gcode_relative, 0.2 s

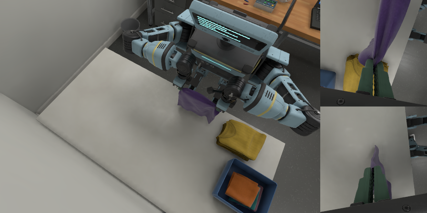R 368 -97 1044, 1 0 -100, -100 2 -1, 4. L 369 132 1044, 1 0 -100, -100 1 -1, 5. Base. Camera 854 73 1898, -35 -22 -91, -54 84 1

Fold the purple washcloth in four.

T1 G91 G1 X16.8 Y-1.4 Z-16.8 A0.0 B0.5 C0.0 S0.0
T2 G91 G1 X17.4 Y0.3 Z-17.0 A0.0 B1.0 C-0.1 S0.0
